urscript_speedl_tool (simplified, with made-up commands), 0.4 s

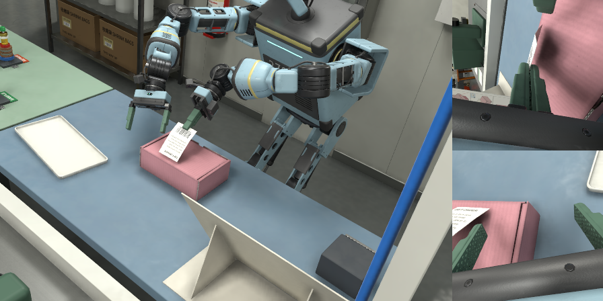R -159 814 1283, -9 67 -74, -94 19 29, 110. L -26 775 1251, -47 54 -70, 33 84 43, 0. Base. Camera 933, 7 56 83, 99 -12 0

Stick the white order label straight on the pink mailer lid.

right: speedl(in_tool([0.002, -0.017, 0.022, 0.00, 0.00, 0.00]), a=5)
right: rq_move(0)
left: speedl(in_tool([-0.001, 0.053, -0.004, 0.00, 0.01, 0.00]), a=5)
left: rq_move(255)
set_base([0.000, 0.000, 0.000])
